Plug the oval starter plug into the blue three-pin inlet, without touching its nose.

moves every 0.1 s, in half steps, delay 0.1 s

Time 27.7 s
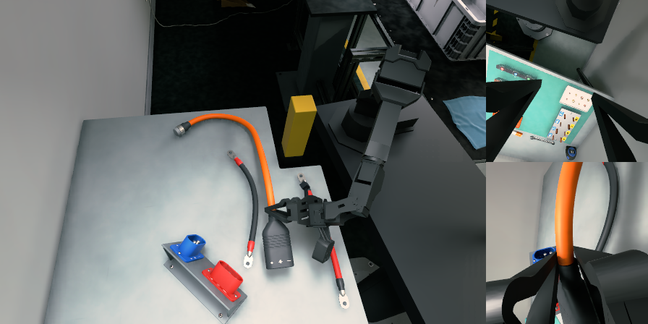C558 R520685332427565521568562539018 L607638183501600500525500403066

R550554465476494458500
R544562475478498459500
R536568482481500460500
R529564486481504465500
R520552485480506469500
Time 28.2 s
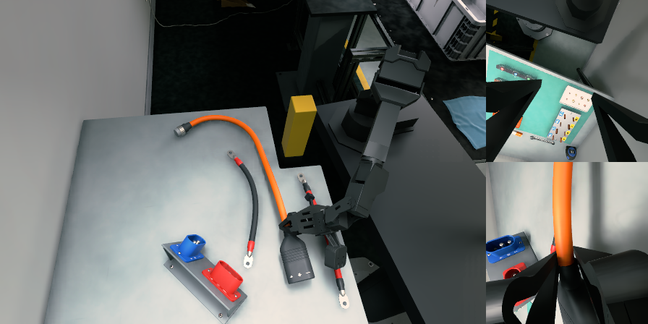C558 R530699327450586510583545533018 L607638183501600500525500403066

R511540489482506473500
R504530490484506478521
R499516494488504488500
hold
hold
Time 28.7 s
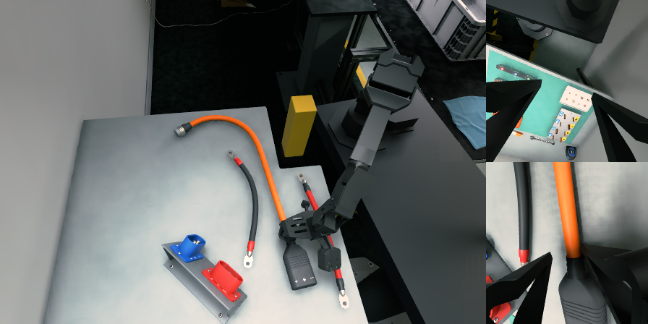C558 R532708325465594504591533525039 L607638183501600500525500403066

hold
hold
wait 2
R498468496487498501500
R499442494478494500500
R501430491467490499500
